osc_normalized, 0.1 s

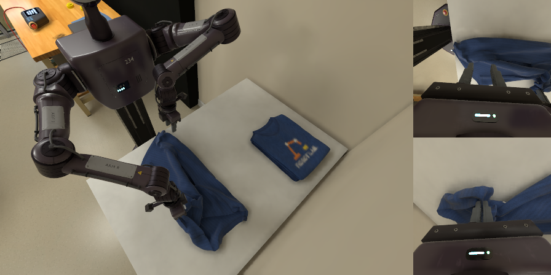R 615 -127 77, 19 7 -98, -95 27 -17, 4. L 293 63 182, 0 -9 -100, 100 0 0, 39. Base. Camera 819 -166 942, -41 35 -84, 65 76 0

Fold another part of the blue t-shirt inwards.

[-0.034, -0.052, -0.009, -0.020, 0.015, 0.061, 1.00, 0.000, 0.000, 0.000, 0.000, 0.000, 0.000, 0.28, 0.000, 0.000, 0.000]
